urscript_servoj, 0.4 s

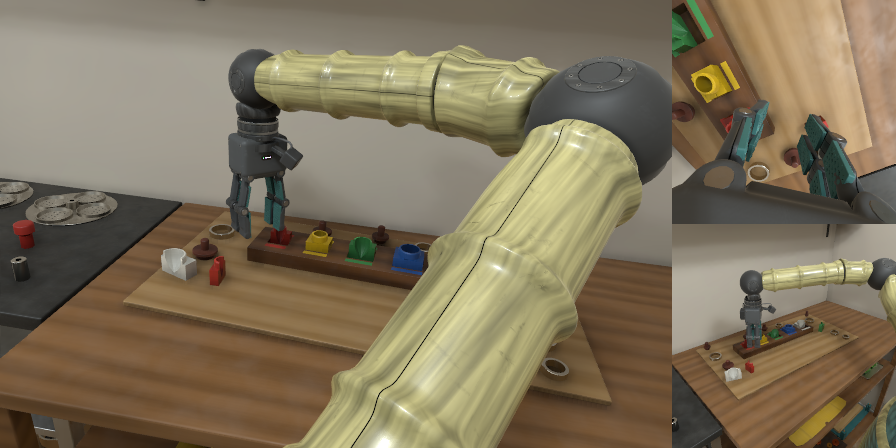R joints 126 32 67 98 -61 -84 11, 728 -77 114, 0 -1 -100, -74 68 0, 50. Torso joints 414. Base. Camera 15 -314 461, 90 13 -42, 18 -98 7
servoj([2.1990, 0.5527, 1.1623, 1.7121, -1.0560, -1.4719, 0.1937])
rq_move(141)
set_torso([0.414])
set_base([0.000, 0.000, 0.0000])

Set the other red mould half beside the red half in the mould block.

servoj([2.1501, 0.5207, 1.2442, 1.7536, -1.0790, -1.4792, -0.1915])
